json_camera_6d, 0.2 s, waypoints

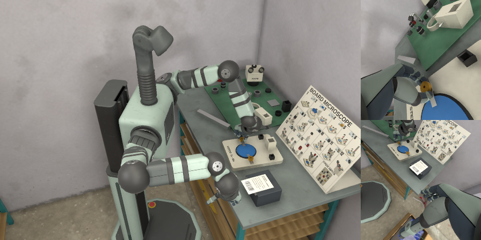R 135 272 1159, -42 59 69, 84 -3 54, 81, tips 13 -10 103, 18 89 104, 3 90 105, -11 90 102. L 306 93 1693, 4 77 64, 40 57 -72, 22, tips 13 -22 104, 20 -57 105, 6 -56 105, -9 -33 55. Base. Camera 1209, -4 -77 -64
{"right": {"position": [0.135, 0.272, 1.159], "rotation": [-0.343, -0.807, 0.480, 0.838, -0.032, 0.544], "gripper": 0.081, "thumb": [0.013, -0.010, 0.103], "index": [0.018, 0.089, 0.104], "middle": [0.003, 0.090, 0.105], "ring": [-0.011, 0.090, 0.102]}, "left": {"position": [0.306, 0.093, 1.693], "rotation": [0.914, -0.286, 0.287, 0.403, 0.569, -0.717], "gripper": 0.022, "thumb": [0.013, -0.022, 0.104], "index": [0.020, -0.057, 0.105], "middle": [0.006, -0.056, 0.105], "ring": [-0.009, -0.033, 0.055]}, "base": [0.000, 0.000, 0.000]}

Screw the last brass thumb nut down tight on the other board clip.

{"right": {"position": [0.135, 0.273, 1.159], "rotation": [-0.343, -0.807, 0.480, 0.838, -0.032, 0.544], "gripper": 0.081, "thumb": [0.013, -0.010, 0.103], "index": [0.018, 0.089, 0.104], "middle": [0.003, 0.089, 0.105], "ring": [-0.011, 0.090, 0.102]}, "left": {"position": [0.306, 0.093, 1.693], "rotation": [0.944, -0.238, 0.230, 0.329, 0.592, -0.736], "gripper": 0.005, "thumb": [0.013, -0.034, 0.101], "index": [0.019, -0.051, 0.104], "middle": [0.005, -0.049, 0.103], "ring": [-0.009, -0.033, 0.054]}, "base": [0.000, 0.000, 0.000]}
